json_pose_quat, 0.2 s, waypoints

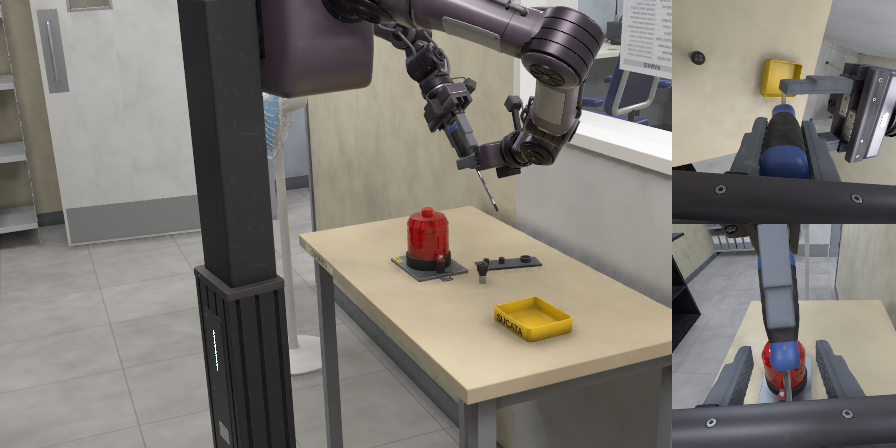R 399 -47 1052, 1 94 -34, 100 -1 0, 55. L 400 -17 1076, 0 -66 -75, 0 -75 66, 29. Base. Camera -651 -1378 1476, 45 84 -31, 87 -49 -5
{"right": {"position": [0.399, -0.047, 1.052], "rotation": [0.404, -0.583, -0.576, -0.407], "gripper": 0.055}, "left": {"position": [0.400, -0.017, 1.076], "rotation": [0.354, 0.935, -0.001, -0.001], "gripper": 0.029}, "base": [0.000, 0.000, 0.000]}

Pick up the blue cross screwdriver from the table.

{"right": {"position": [0.399, -0.049, 1.054], "rotation": [0.404, -0.582, -0.576, -0.407]}, "left": {"position": [0.400, -0.017, 1.077], "rotation": [0.355, 0.935, -0.001, -0.001], "gripper": 0.000}}
